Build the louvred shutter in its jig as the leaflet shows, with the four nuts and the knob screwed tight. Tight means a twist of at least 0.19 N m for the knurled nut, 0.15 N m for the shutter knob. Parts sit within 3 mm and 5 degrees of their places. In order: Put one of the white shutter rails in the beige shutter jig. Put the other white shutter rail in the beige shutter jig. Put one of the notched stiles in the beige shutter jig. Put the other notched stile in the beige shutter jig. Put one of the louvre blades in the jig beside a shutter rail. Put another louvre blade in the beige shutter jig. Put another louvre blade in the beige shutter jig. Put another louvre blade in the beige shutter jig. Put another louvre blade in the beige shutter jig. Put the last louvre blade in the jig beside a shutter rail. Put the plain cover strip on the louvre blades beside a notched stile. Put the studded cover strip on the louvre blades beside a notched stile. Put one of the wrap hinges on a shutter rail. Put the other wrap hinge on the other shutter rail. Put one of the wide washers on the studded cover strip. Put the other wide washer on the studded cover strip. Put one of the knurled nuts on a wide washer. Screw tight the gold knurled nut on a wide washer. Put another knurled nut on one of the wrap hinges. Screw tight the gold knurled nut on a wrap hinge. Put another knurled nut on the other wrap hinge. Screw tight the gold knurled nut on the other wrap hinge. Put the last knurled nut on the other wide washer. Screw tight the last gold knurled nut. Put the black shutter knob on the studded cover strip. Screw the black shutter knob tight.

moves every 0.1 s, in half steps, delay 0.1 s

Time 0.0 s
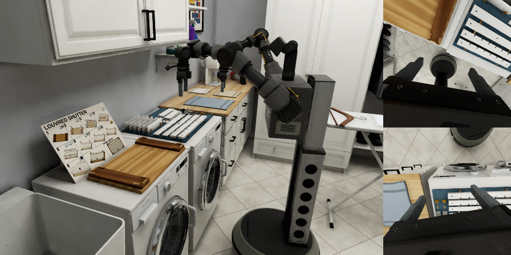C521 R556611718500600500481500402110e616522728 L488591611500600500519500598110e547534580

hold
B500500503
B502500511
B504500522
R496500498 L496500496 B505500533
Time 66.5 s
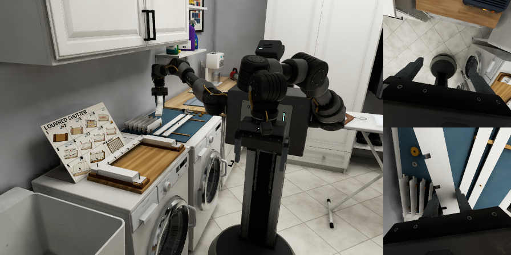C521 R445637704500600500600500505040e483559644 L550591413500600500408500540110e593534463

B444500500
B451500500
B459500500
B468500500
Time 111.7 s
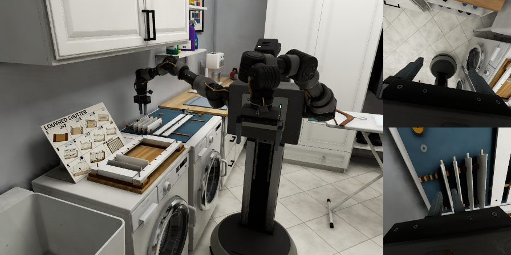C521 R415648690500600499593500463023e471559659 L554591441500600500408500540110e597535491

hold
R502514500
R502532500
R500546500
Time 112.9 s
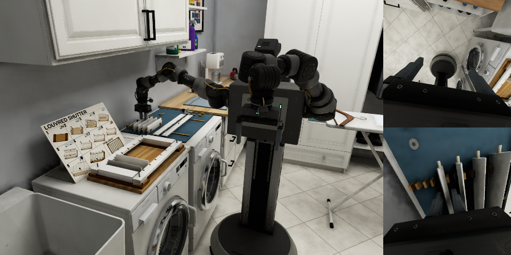C521 R415664690500600500593500463023e469569661 L554591441500600500408500540110e597535491

R502498500500502500477
hold
hold
hold
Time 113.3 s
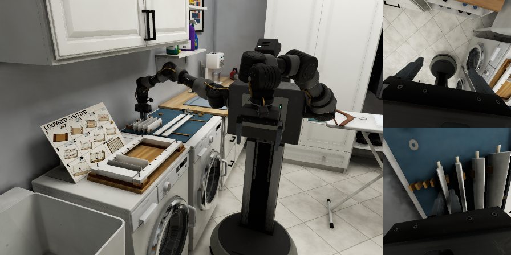C521 R415663691500600500592500462009e469569661 L554591441500600500408500540110e597535491

hold
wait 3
R500478500
R500456500
R502430496
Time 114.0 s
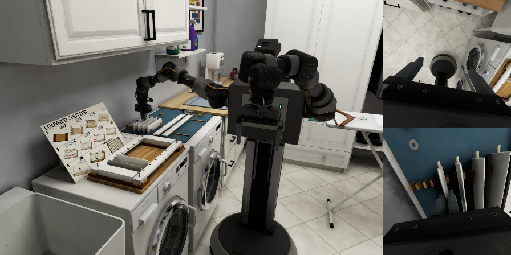C521 R415662690500600500593500462008e469568661 L554591441500600500408500540110e597535491

R504422486500496500500
R505422454500480500500
R505436418500464500500
R509458390500458500500
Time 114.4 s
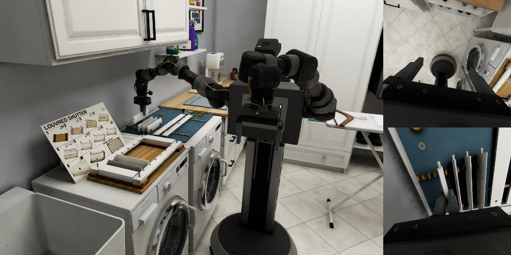C521 R415648687500600500594500467008e472557659 L554591441500600500408500540110e597535491

R510480376498460500500
R511494370498460500500
R509498370498460500500
R509500370498458500500
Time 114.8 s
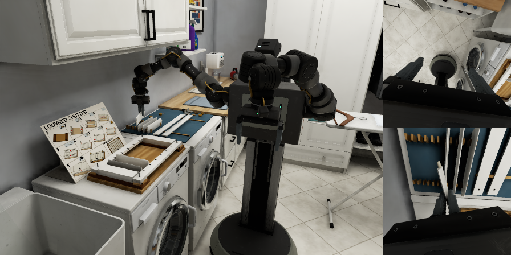C521 R417642663500600501600500495008e476545656 L554591440500600500408500540110e597535491

R509500370498458500500
R511500370500458500500
R511500370500458500500
R511500372498460498500
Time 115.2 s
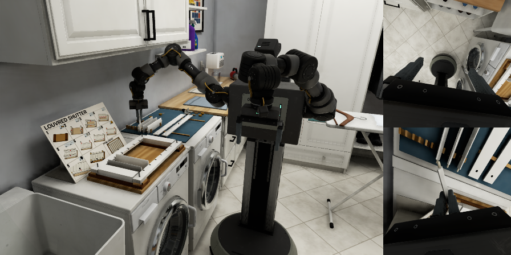C521 R419642637499600501597500525008e474542650 L554591441500600500408500540110e597535491

R511500370498458498500
R511500372498458500500
R511502372498458500500
R509500370498460500500
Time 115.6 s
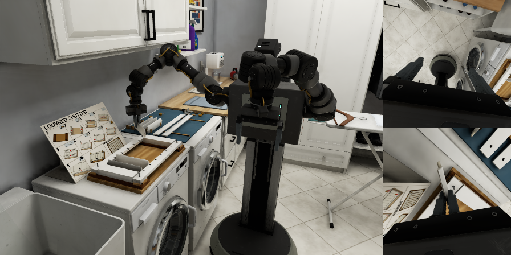C521 R421642610500600501585500552008e467541641 L554591441500600500408500540110e597535491

R509500370500460500500
R509500370500460500500e459506421
R511500372498460500500e464502413
R510502378498464500500
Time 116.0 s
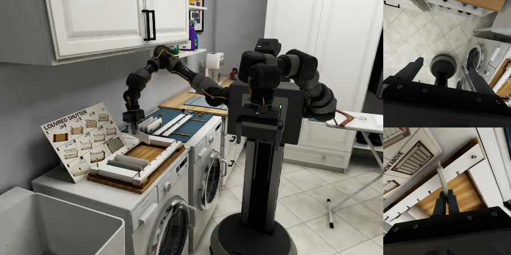C521 R422642584500600501567499574008e458543626 L554591441500600500408500540110e597535491

R509506388498468500500
R507514404498470500500
R505522424498470500500
R504528450498478502500
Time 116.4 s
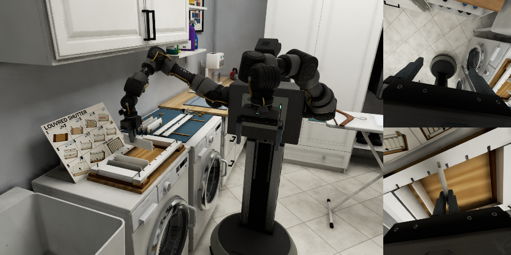C521 R424644561500600501547499588008e452544608 L554591440500600500408500540110e597534491

R501526472498490502500
R501518488498496500500
hold
hold
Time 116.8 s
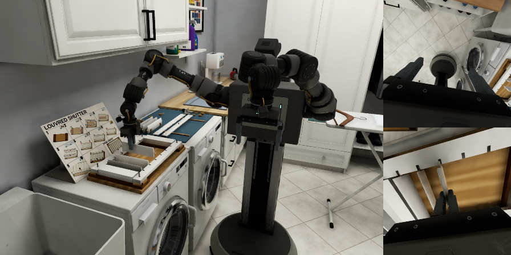C521 R424649554500600500538500593008e450546601 L554591440500600500408500540110e597534491

hold
hold
R500506500
R500516500
R500524500
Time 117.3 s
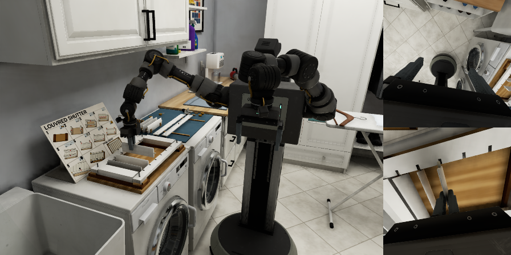C521 R424650554500600500537500593008e450546601 L554591441500600500408500540110e597534491

R500528500
R500530500
R500528502
R500524502
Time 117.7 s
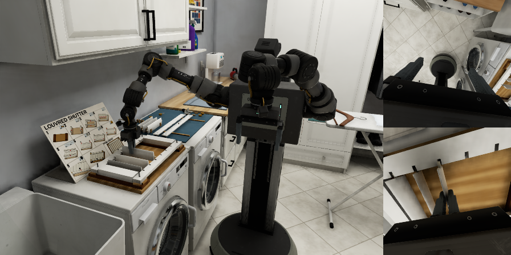C521 R424655554500600500537500593008e448549600 L554591441500600500408500540110e597534491

R502518500
R502514500
R500508500
R500504500
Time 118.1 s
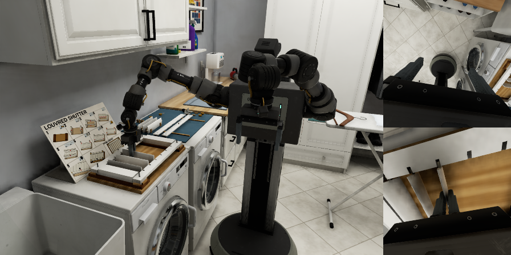C521 R424659554500600500537500593008e447552599 L554591441500600500408500540110e597534491

hold
hold
R502502500500500500514
R502502500500500500512
hold
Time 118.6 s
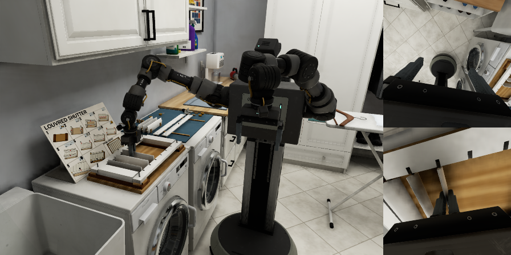C521 R424660554500600500537500593010e447552599 L554591441500600500408500540110e597534491

R500498500
R500480500
R500446500
R501434512500506500500
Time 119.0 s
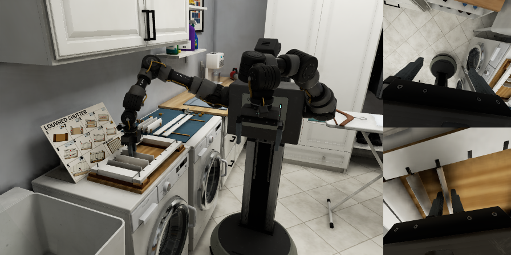C521 R424659554500600500537500593020e447552599 L554591440500600500408500540110e597534491

R502448534500516500500
R501470563500524500500
R498486586500530500500e515498578
R498494606502532500500
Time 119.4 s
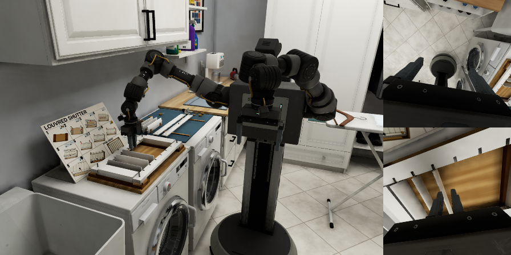C521 R424648560500600500546501589020e450547608 L554591440500600500408500540110e597534491

R498498619502534500500
R500498625500538500503
R499498629500542500500
R499498633502544500500e548478570
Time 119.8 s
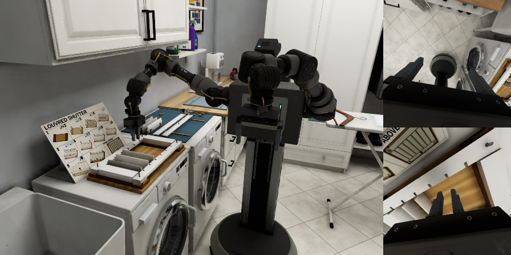C521 R424648583500600499566501575020e456547628 L554591441500600500408500540110e597535491

R499500633502544498500e549476560
R499500631502544500500
R497500631502544500500
R497498631500544500500
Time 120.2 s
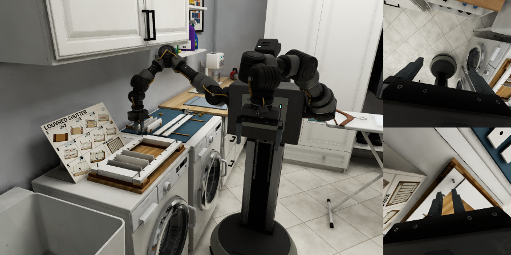C521 R424648610500600500586500551023e466543642 L554591440500600500408500540110e597535491

R499498633500544500500
R499500633502546500500
R499500631502544500500
R497500629502544500500
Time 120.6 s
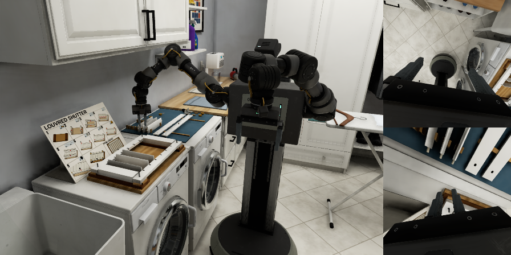C521 R424648637500600500598500521023e475542652 L554591441500600500408500540110e597535491

R497498631502544500500
R498500627500544500500
R498500621500542500500
R500500605502536500500
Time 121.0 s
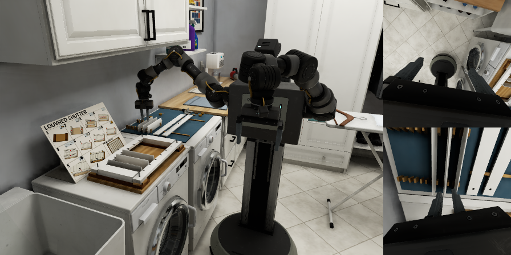C521 R423648663500600499599500490023e479546658 L554591441500600500408500540110e597535491

R500498589502530500500
R498498572502524500500
R498500554502518500500
R500500536500512500500
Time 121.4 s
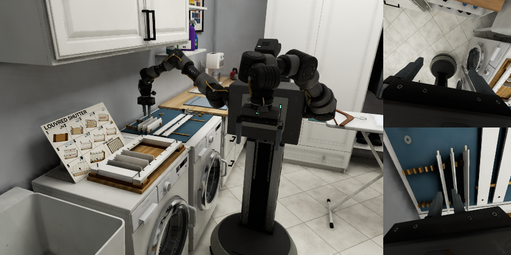C521 R423648683500600500595500468023e479550662 L554591441500600500408500540110e597535491

hold
hold
R500500498502500500500
hold
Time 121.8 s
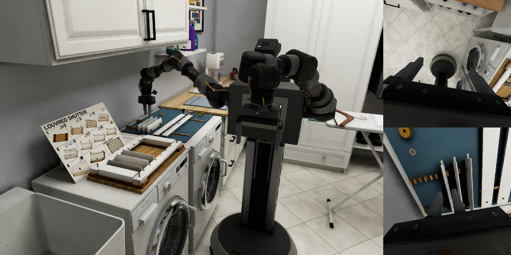C521 R423648687500600499593500463023e479552662 L554591441500600500408500540110e597535491

hold
R500514500
R502532500
R500546500
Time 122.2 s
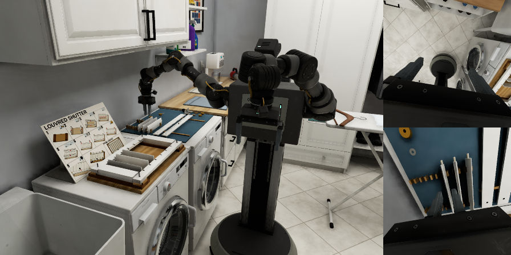C521 R423649687500600500593500463023e478553662 L554591441500600500408500540110e597535491

R500548500
R500546500500502500500
R502540500
R502530500
